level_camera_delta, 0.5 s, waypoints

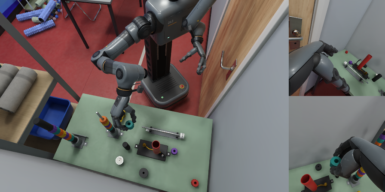R -124 714 230, 33 85 -41, -78 1 -62, 31, tips 16 23 123, 26 70 125, 6 70 125, -13 42 57. L 191 787 576, -61 50 -62, -70 3 71, 96, tips 17 13 122, 29 -106 123, 6 -107 125, -18 -107 121. Base. Camera 1051, -7 89 45, 100 8 0

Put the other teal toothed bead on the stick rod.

R393455549501511501485t503516496i499491498m500492498r500501500 L500500500500500500500 B500500500
